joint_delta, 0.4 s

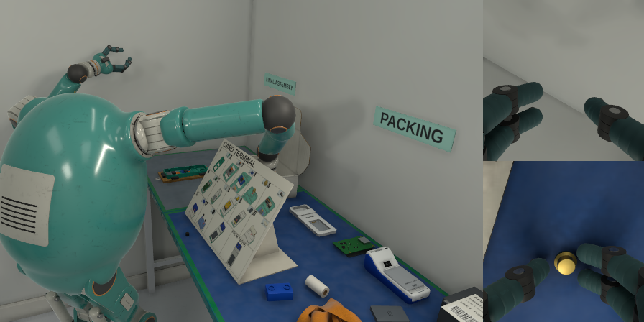R joints 103 107 -120 118 86 -50 45, 349 -464 21, 7 -2 -100, 97 -24 7, 22, tips 0 -20 145, 12 19 147, -12 19 147. L joints 48 54 9 129 -154 54 72, 567 279 491, 95 -19 23, -7 61 79, 33, tips 0 26 146, 12 -24 147, -12 -25 147. Torso joints 449. Base. Camera -792 -803 659, 87 34 -35, 37 -93 4

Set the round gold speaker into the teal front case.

R495496499497498506502494t500505500i500495500m500495500 L501500499500500500500499t500500500i500500500m500500500 B500500500
